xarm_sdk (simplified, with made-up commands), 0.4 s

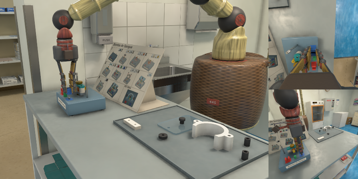R 689 -457 112, 0 0 -100, 92 -38 0, 17. Camera 1337 393 401, -76 -58 -28, -61 79 0
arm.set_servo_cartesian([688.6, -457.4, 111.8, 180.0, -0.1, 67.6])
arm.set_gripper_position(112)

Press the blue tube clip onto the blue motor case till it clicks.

arm.set_servo_cartesian([689.3, -457.5, 94.6, 180.0, -0.1, 68.1])
arm.set_gripper_position(51)
